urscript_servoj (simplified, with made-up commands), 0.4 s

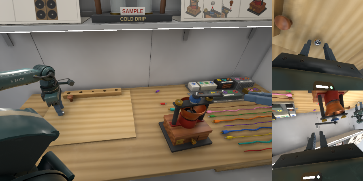R joints 81 48 -78 96 -61 34 -37, 560 -63 1009, 36 86 -37, -92 39 1, 14. L joints 84 102 -100 87 -88 75 -49, 276 631 797, -1 0 -100, -56 -83 1, 43. Torso joints 310. Base. Head 35 35. Camera 101 50 1254, 67 46 -58, 57 -82 0
right: servoj([1.4219, 0.8422, -1.3618, 1.6830, -1.0575, 0.5998, -0.6418])
right: rq_move(221)
left: servoj([1.4737, 1.7789, -1.7506, 1.5181, -1.5353, 1.3077, -0.8567])
left: rq_move(155)
set_torso([0.310])
set_base([0.000, 0.000, 0.0000])
set_head([0.6042, 0.6179])

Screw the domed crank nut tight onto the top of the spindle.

left: servoj([1.4504, 1.7597, -1.7840, 1.5011, -1.5228, 1.2515, -0.8581])
set_base([0.000, 0.000, 0.0002])
set_head([0.6031, 0.6175])
